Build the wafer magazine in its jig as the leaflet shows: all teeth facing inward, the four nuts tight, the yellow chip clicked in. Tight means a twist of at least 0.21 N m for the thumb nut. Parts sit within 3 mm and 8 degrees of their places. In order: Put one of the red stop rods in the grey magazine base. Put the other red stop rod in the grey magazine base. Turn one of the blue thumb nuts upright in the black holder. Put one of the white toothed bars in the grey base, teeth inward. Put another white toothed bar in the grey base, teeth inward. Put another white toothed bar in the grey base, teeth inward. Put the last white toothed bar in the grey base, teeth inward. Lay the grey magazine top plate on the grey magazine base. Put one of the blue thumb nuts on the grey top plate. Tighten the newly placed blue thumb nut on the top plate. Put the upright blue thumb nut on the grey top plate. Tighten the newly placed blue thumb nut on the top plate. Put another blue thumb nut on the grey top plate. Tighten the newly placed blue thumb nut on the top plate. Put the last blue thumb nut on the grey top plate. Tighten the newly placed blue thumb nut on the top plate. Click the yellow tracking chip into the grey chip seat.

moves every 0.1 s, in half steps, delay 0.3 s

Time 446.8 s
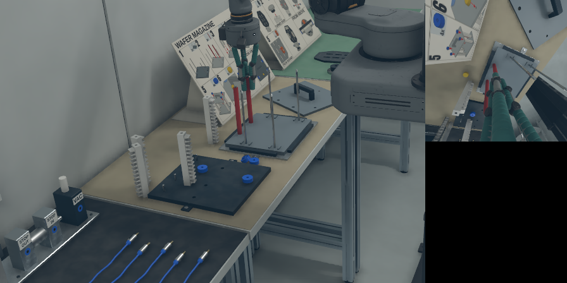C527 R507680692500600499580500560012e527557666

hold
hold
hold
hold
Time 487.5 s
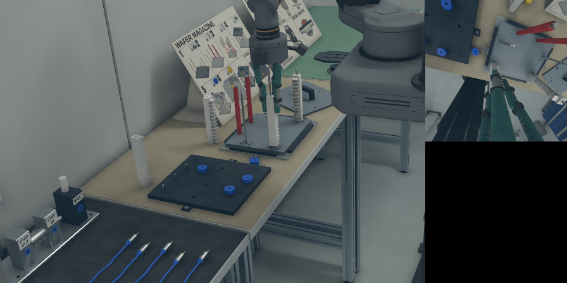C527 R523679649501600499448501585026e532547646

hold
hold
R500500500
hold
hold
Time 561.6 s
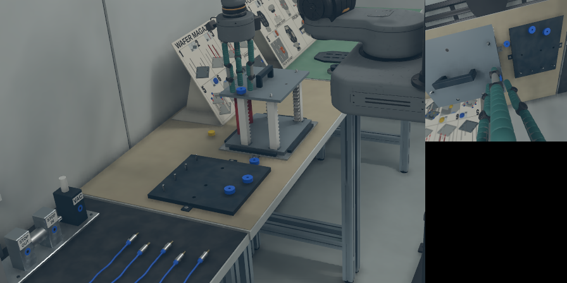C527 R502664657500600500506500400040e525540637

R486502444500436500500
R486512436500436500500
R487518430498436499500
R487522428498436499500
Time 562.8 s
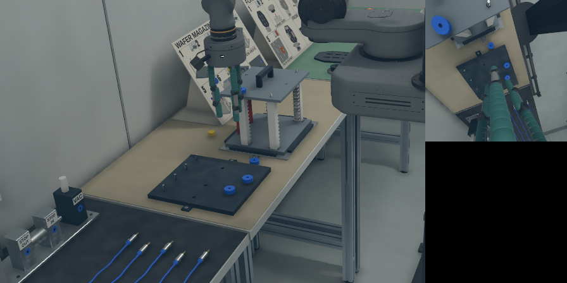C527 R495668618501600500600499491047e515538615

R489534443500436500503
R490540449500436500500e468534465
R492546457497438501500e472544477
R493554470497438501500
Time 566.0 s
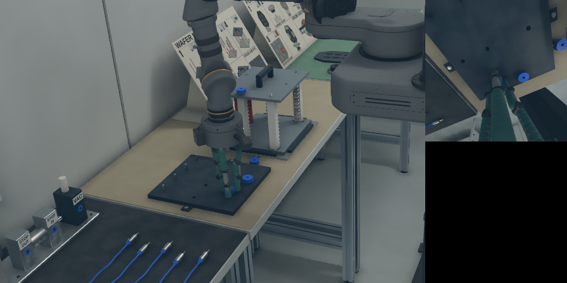C527 R490708594501600500519500598025e490575594

R500488500500496500500
R501474503500490500500
R509458513500472500500
R517448522500454500500
R522442536500442500500
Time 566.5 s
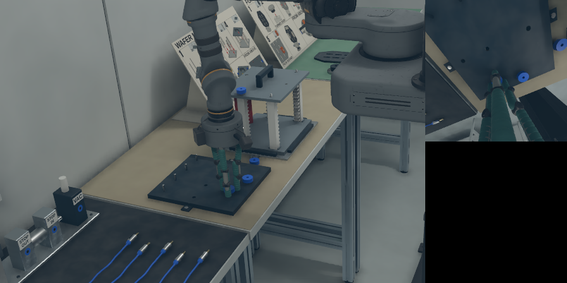C527 R490707594501600500518500598025e490574594

R527444543501438498500
R530446550501436498500
R533448552501436498500
R534450555501436498500
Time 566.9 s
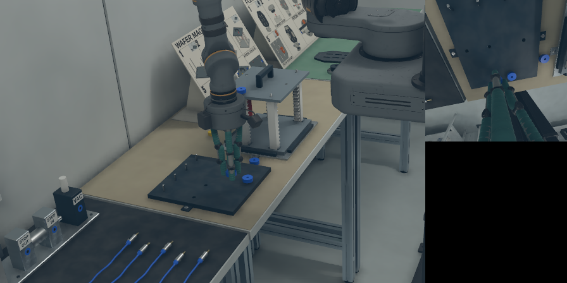C527 R493697599500600500487500599025e496564600

R536450556501436498500
R536450559501436498500e571456557
R536450559501436498500e583458555
R535452560500436500500e585464556
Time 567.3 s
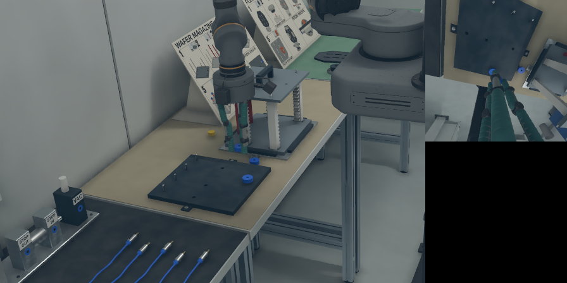C527 R499685610500600500442500582025e506552611

R536454559500436500500e592470554
R534456558501436498500e589474547
R534458558501436498500e577478542
R534462555499434497500e566478537
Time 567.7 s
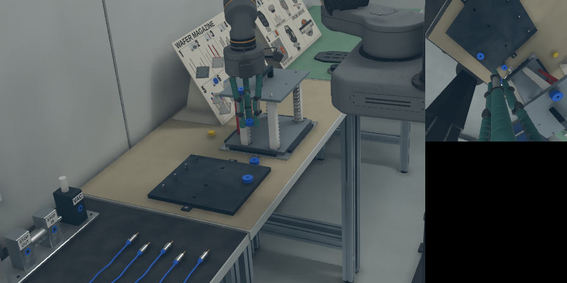C527 R507674622499600500411500545025e523543623

R532466554501434498500
R530474550501436498500
R529480547501436498500
R523494538500440500500
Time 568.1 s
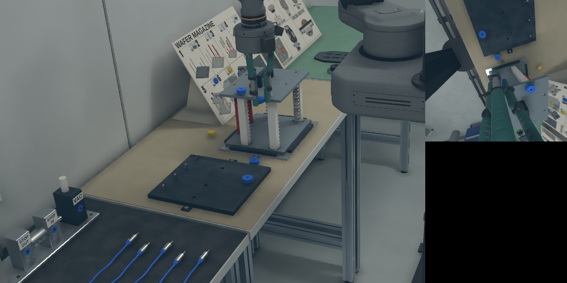C527 R515664635500600500400500498025e541538632

R517506530500446500500
R510516518500462500500
R503520507503480499500
R500512500503492499500
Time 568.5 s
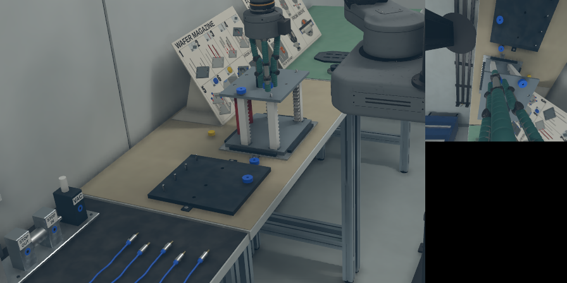C527 R521660644500600499412500452025e550535638

hold
R500500500
hold
hold
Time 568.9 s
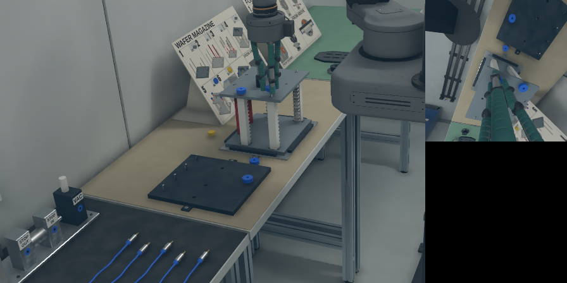C527 R522663647501600500423501437025e548537639

R499502502
R501506503
R502510501
R500510500
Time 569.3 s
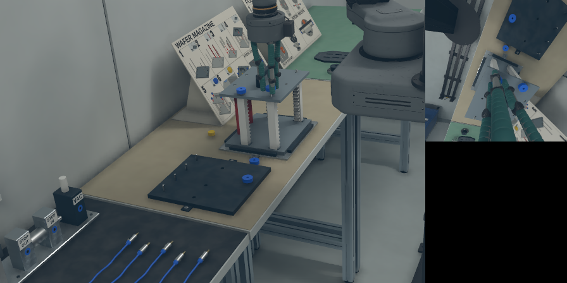C527 R522664647501600500423501436025e548537639

R500510500
R500510500
hold
R500500500
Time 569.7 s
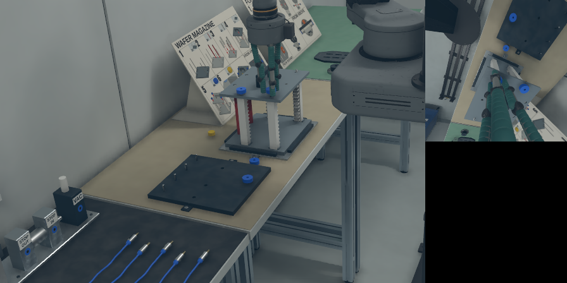C527 R522665647501600500423501436025e546538640

hold
hold
hold
hold
hold
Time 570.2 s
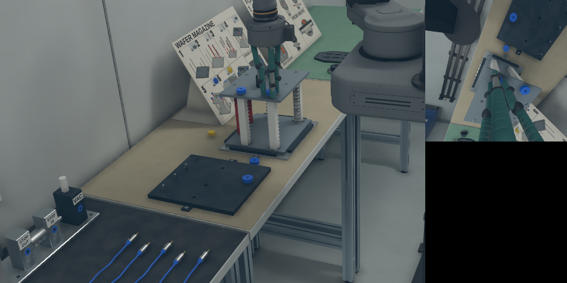C527 R522666647501600500423501436025e545539640

R500500500500508500500
R500500500500550500500e507502500
R500500500500594500500
R500502500500614500500
R500500500500618500500
R500500500500618500500
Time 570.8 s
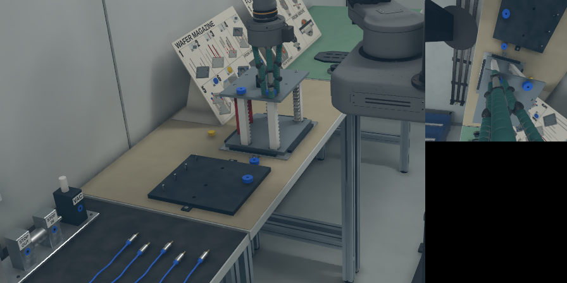C527 R522666647501600500409501458025e546539640

R500502500500620500500
R500502500500618500500
R499502502500618500500e506502502
R499502502500616500500
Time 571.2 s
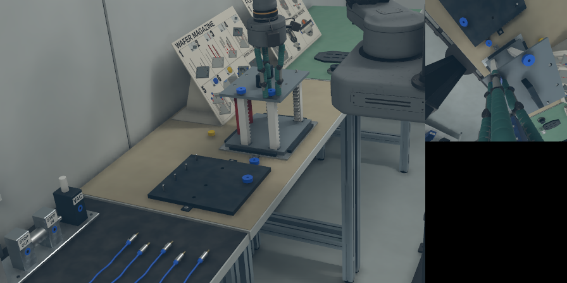C527 R522666647501600500410501544025e546539640

R499502502502618501500
R499502502500618500500e502504501
R499500502500618500500
R499500502502618501500
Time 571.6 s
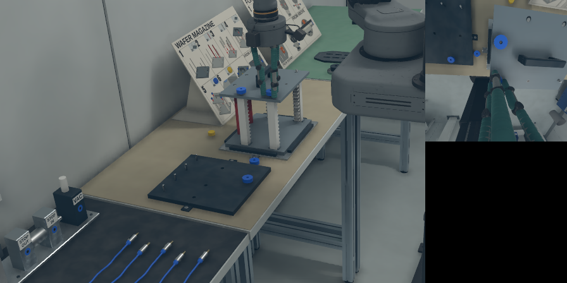C527 R523667647500600500478500597025e546539641

R499502502500618500500
R499502502500618500500
R499502502502620501500e508504498
R499500502500620500500
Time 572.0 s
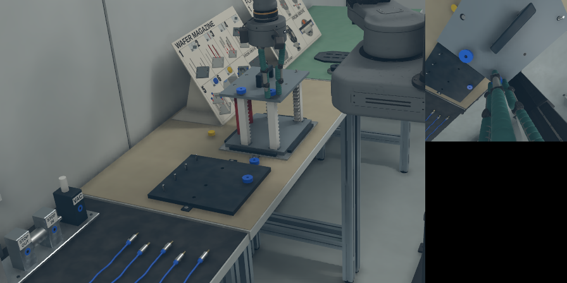C527 R522667647501600500562500579025e546539640

R499500502500618500500
R499500502501618498500
R499500502500618500500
R499500502502618501500
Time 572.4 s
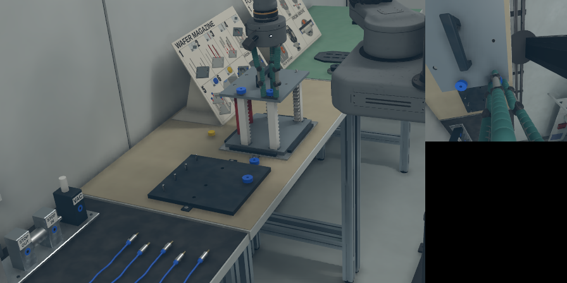C527 R522667647500600499600500501025e546539641

R501502503501618498500
R501502503500616500500e499500502
R501502503500610500510
R501502503500570500500
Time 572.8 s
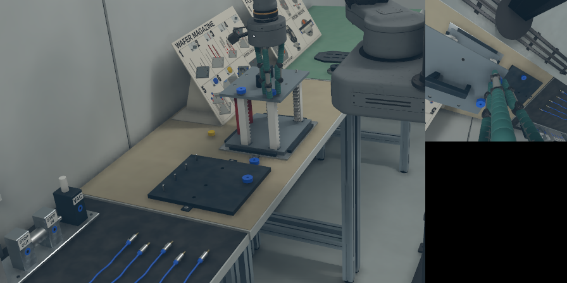C527 R522667647500600500563500422025e545539641

hold
hold
R499498497501492498500
R499498497500450500500
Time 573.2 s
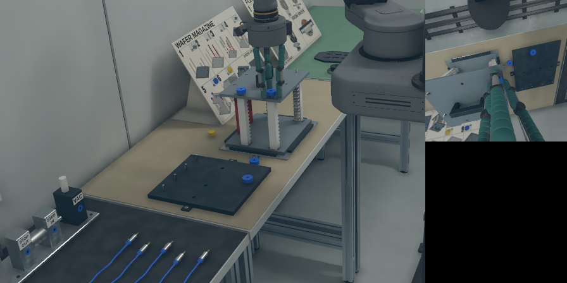C527 R522667648500600499504499400035e545539641

R500500500500406500500
R502500501500386500500
R500500500500382500500
R500500500500380500500
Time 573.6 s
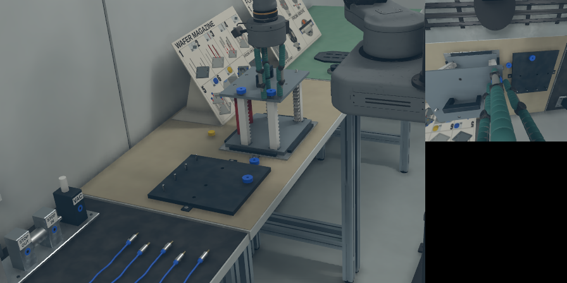C527 R522667647500600500529500404035e544539641

R500500500500380500500
R500500500500382500500e507504500
R500500500500382500500
R500500500500382500500
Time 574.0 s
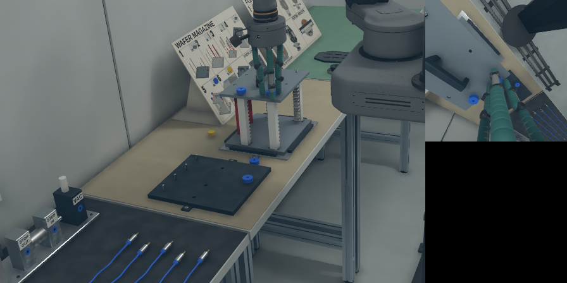C527 R522667647501600500593499463035e545539641

R500500500498382499500
R500500500498382499500
R499500502500382500500
R500500500500382500500
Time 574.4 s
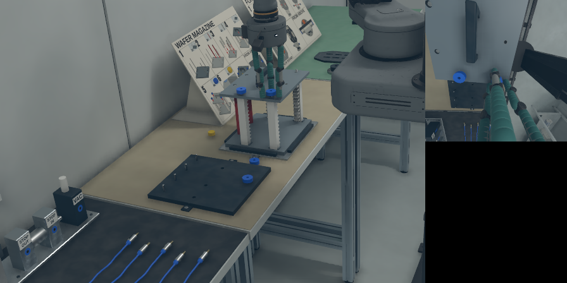C527 R522667647500600500587500549035e546539640

R501500498500382500500
R500500500500382500500
R500500500500384500500e504504500
R500500500500382500500
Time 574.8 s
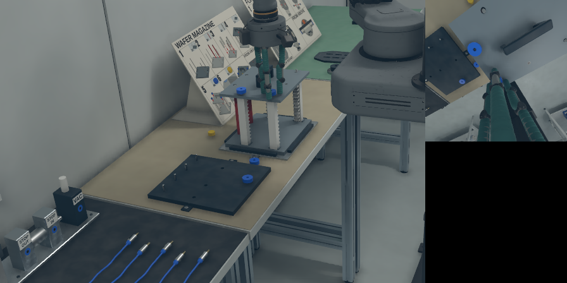C527 R522667647500600500516500599035e546539640

R502500501500380500500
R500500500501382498500
R500502500501382498500
R498502499500382500500
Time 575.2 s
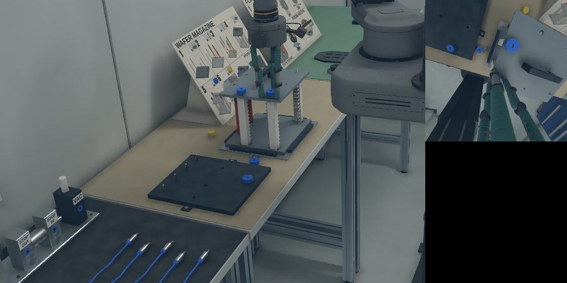C527 R522667647500600500434500575035e547540640

R500500500500382500500
R502498501500384500500
R500500500500390500500
R500500500500432500500
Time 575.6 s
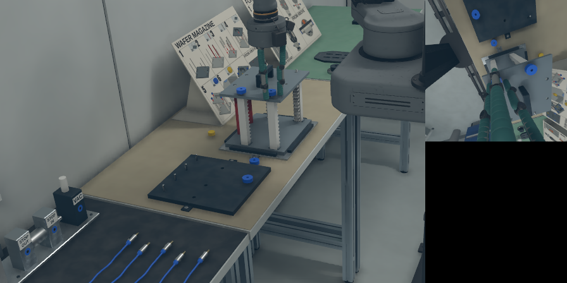C527 R522667647500600500400500495035e547540641

R500500500500476500500
hold
hold
R499500502500502500483
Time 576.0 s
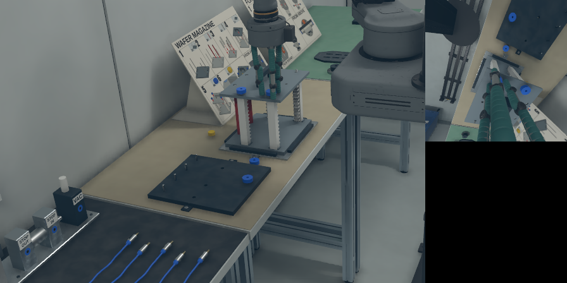C527 R522667647500600500423500437035e547540641

hold
hold
hold
hold
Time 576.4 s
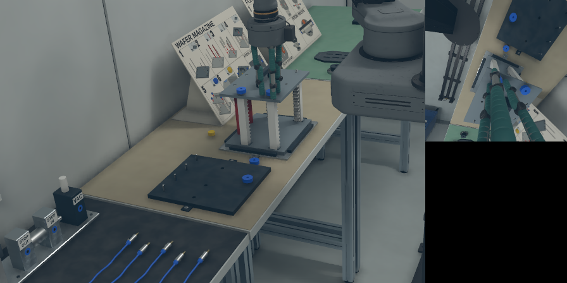C527 R522667647500600500423500437032e547540641

hold
hold
R497500501500500500490
R499500502500508500500e504504500
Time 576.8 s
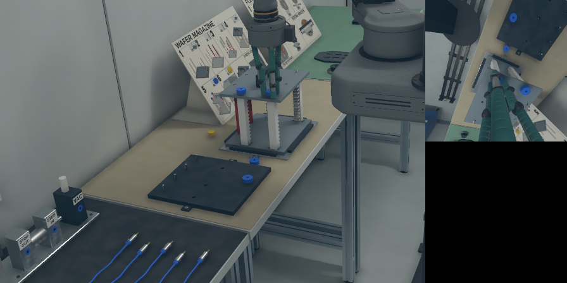C527 R523667647500600499422500437025e547540641

R499500502500548500500e504500500
R499500502500594500500
R499500502500614500500
R499500502500618500500
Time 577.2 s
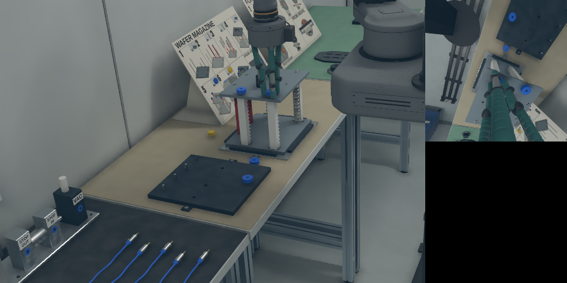C527 R523667647500600499418500442025e548540641

R499500502500616500500e500502500
R499500502501618498500
R499500502500620500500
R499500502500618500500
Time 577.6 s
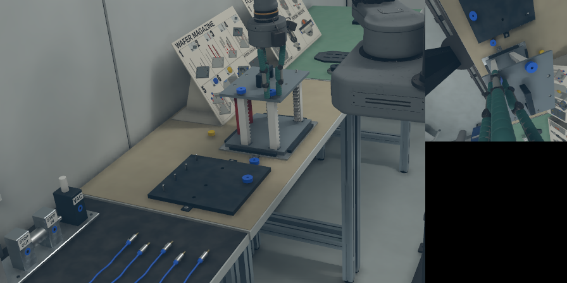C527 R523667647500600500403500523025e547540641

R499500502500618500500
R499500502500620500500e504502500
R499500502500618500500
R499500502500618500500
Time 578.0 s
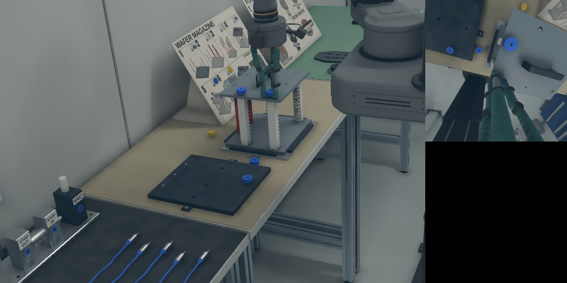C527 R522667647500600500457500590025e547540641

R499500502500618500500
R501500503500618500500
R501500503500618500500
R499500502500618500500
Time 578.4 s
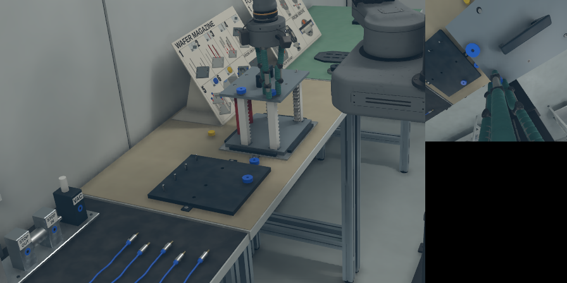C527 R522667647501600500543500590025e546540641

R500500500500620500500
R500500500500620500500
R500500500500618500500e503500499
R500500500500618500500
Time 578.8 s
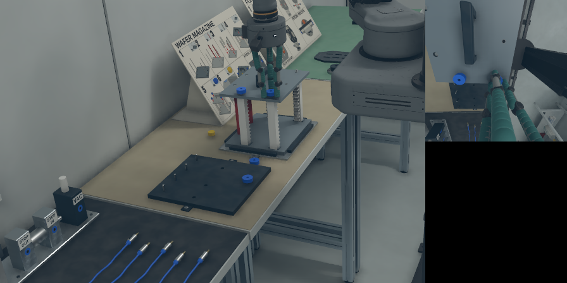C527 R522667647500600499597500523025e546539641

R500500500500616500500
R500500500501616498500
R500500500500618500500
R500500500500610500510
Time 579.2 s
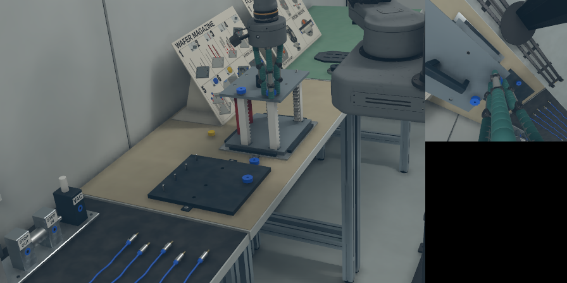C527 R522667647500600500578500438025e546539641

R500500500500568500500
R498500499500526500500
hold
R500500500500490500500
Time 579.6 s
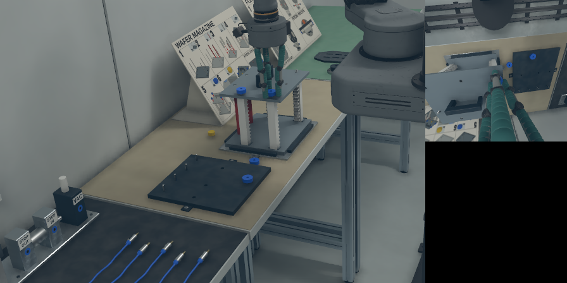C527 R522667647500600500509500400027e544539641

R502500501500450500500
R500500500500406500500
R500500500500386500500
R500500500500382500500
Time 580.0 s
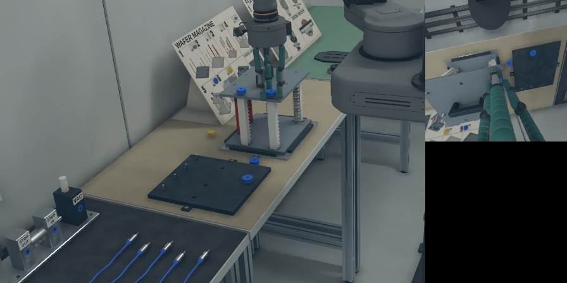C527 R522667647500600500511500401035e544539641

R500500500500382500500e512506500
R500500500500380500500
R502500501500382500500
R500500500500382500500
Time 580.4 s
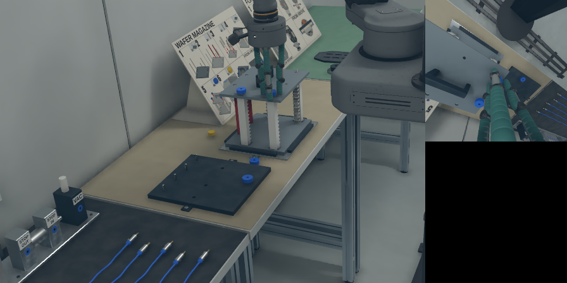C527 R522667647500600500582500443035e545539641

R498500499500382500500
R500500500500382500500
R502500501500382500500
R500500500498382499500
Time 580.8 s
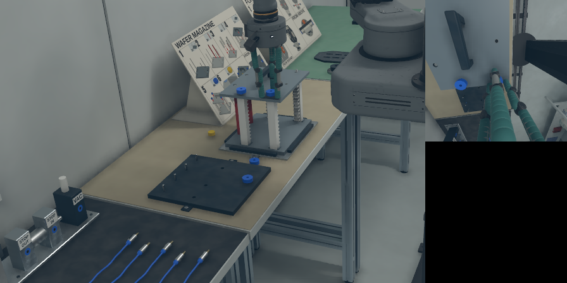C527 R522667647500600500596500528035e546540641

R500500500498382499500
R500500500500382500500
R500500500500382500500
R500500500500382500500
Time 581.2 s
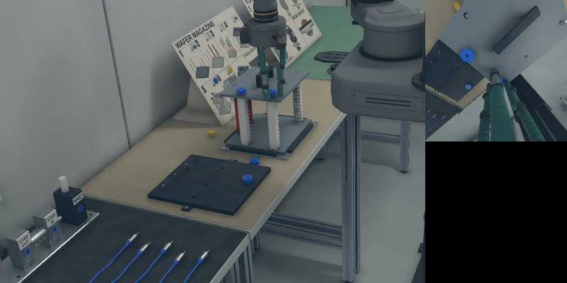C527 R522667647500600500538500592035e546540641

R500500500500384500500
R500500500500382500500
R500500500500382500500
R500500500500382500500
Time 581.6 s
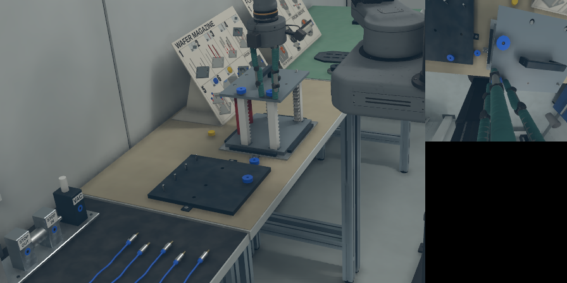C527 R522667647500600500452500588035e547540641

R500500500500382500500
R500500500500382500500
R500500500500382500500e506504499
R500500500502390501500
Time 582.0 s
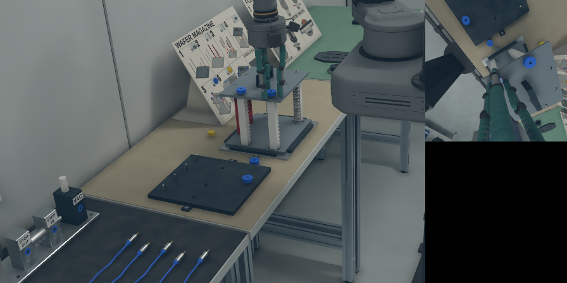C527 R522667647500600499402500517035e547540641

R500500500502432501500
R500500500500476500500
hold
hold
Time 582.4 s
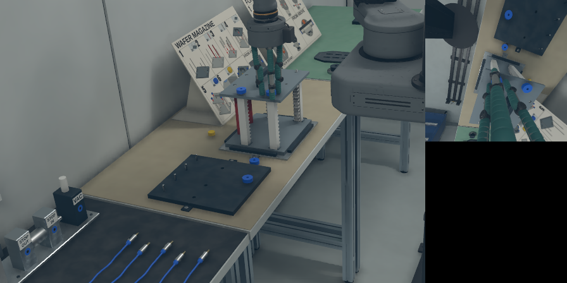C527 R522667647500600500420500440035e548540641

R500500500500502500483
hold
R500500500500500500500
hold
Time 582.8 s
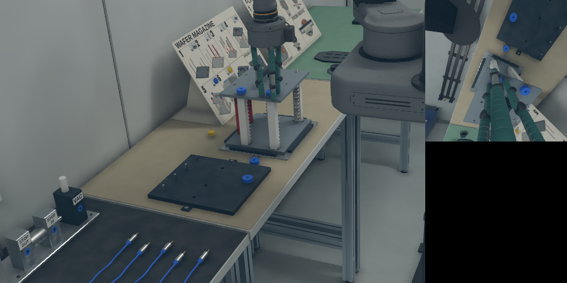C527 R522667647500600500423500436035e548540641

hold
hold
hold
R499500502500500500490
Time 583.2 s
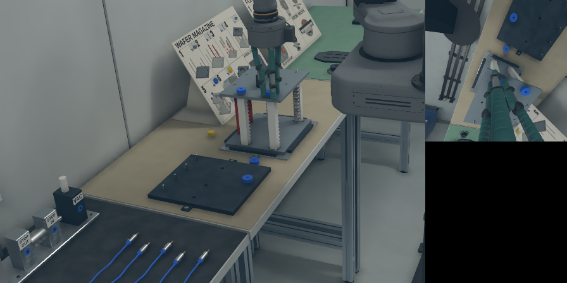C527 R522667647500600500423500437026e547540641

R499500502500508500500
R499500502500550500500
R499500502500594500500
R499500502500614500500
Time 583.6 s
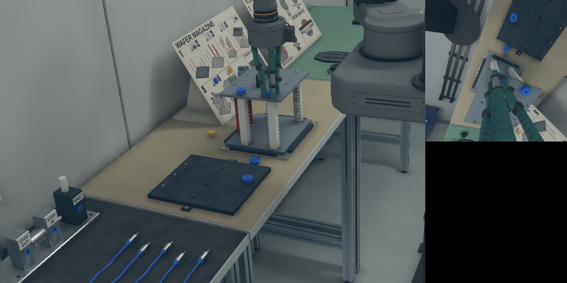C527 R522667647501600500422500437025e547540641

R499500502500618500500
R499500502500620500500
R501500503500618500500e506502502
R501500503500618500500
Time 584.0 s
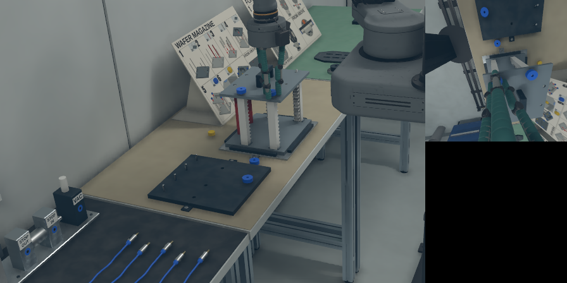C527 R522667647500600500400500501025e547540641

R501500503500618500500
R499500502500618500500
R500500500500620500500
R500500500500618500500
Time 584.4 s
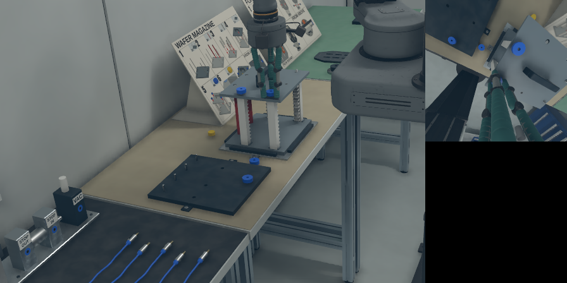C527 R522667647500600500438500578025e547540641

R500500500500618500500
R500500500500618500500
R500500500500618500500
R500500500500618500500e503502499
